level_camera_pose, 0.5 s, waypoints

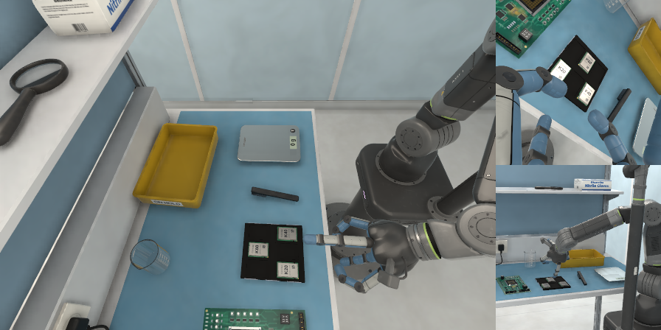R 143 538 132, -75 66 5, 6 0 100, 38, tips 0 -27 133, 115 0 129, 0 27 133, -66 0 154. Camera 1582, -6 82 57, 100 7 0
R536634283425566505506500600038t500500500i500500500m500500500r500500500

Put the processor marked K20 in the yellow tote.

R533637283426567504506500600038r529500501
